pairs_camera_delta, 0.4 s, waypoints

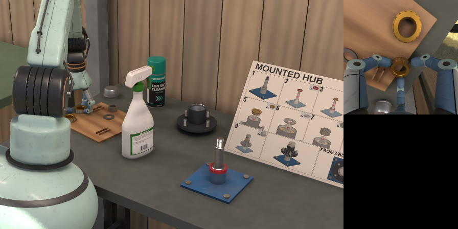R -315 -12 1973, 2 92 39, -74 -25 62, 47, tips 0 -30 134, 28 16 134, -28 16 134. Base. Camera 856, 2 -90 -43

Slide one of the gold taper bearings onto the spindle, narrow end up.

position x=+0 y=+2 z=+1 grip=-11 thumb thumb_x=+0 thumb_y=+2 thumb_z=-1 index index_x=-6 index_y=-4 index_z=-1 middle middle_x=+6 middle_y=-4 middle_z=-1
